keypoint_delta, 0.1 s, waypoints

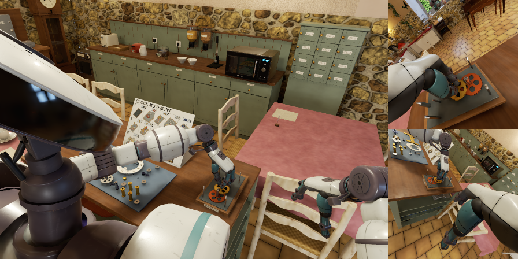R 385 587 511, 0 100 -1, -21 1 98, 119, tips 21 -14 152, 30 130 154, 6 130 155. L 154 763 826, 3 100 0, -87 3 48, 1, tips 21 -47 153, 34 -67 155, 9 -68 154. Base. Camera 837, 2 50 86, 100 -3 0

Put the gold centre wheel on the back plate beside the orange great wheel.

R500499500t500500500i500500500 L500501501504500496496500500t501499499i499498499m500498499 B500500500
